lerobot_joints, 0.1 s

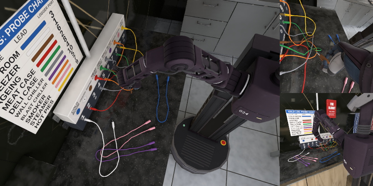R joints 148 32 120 101 -15 46 -18, 186 -568 149, 11 -40 -91, -85 44 -30, 2, tips 16 28 90, 16 47 91, 6 38 52, -8 36 47, -18 35 43. Torso joints 737. Base. Camera 574 -284 903, -43 -25 -87, -45 89 -3
{"j1.pos": 148.1, "j2.pos": 31.7, "j3.pos": 120.2, "j4.pos": 100.7, "j5.pos": -14.8, "j6.pos": 45.9, "j7.pos": -18.0, "grip.pos": 3, "thumb_x.pos": 16.3, "thumb_y.pos": 27.9, "thumb_z.pos": 90.1, "index_x.pos": 16.0, "index_y.pos": 47.4, "index_z.pos": 91.1, "middle_x.pos": 5.6, "middle_y.pos": 37.7, "middle_z.pos": 52.4, "ring_x.pos": -8.1, "ring_y.pos": 35.6, "ring_z.pos": 47.2, "little_x.pos": -18.4, "little_y.pos": 35.5, "little_z.pos": 42.6, "t1.pos": 736.9, "forward.pos": 0.0, "left.pos": 0.0, "turn_left.pos": 0.0}

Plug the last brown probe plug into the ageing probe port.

{"j1.pos": 150.9, "j2.pos": 31.6, "j3.pos": 121.3, "j4.pos": 99.5, "j5.pos": -18.2, "j6.pos": 44.1, "j7.pos": -23.7, "grip.pos": 0, "thumb_x.pos": 16.3, "thumb_y.pos": 34.9, "thumb_z.pos": 87.1, "index_x.pos": 16.0, "index_y.pos": 41.4, "index_z.pos": 88.1, "middle_x.pos": 5.7, "middle_y.pos": 37.4, "middle_z.pos": 52.6, "ring_x.pos": -8.2, "ring_y.pos": 35.1, "ring_z.pos": 47.7, "little_x.pos": -18.1, "little_y.pos": 35.3, "little_z.pos": 42.7, "t1.pos": 736.7, "forward.pos": -0.2, "left.pos": -0.1, "turn_left.pos": 0.0}
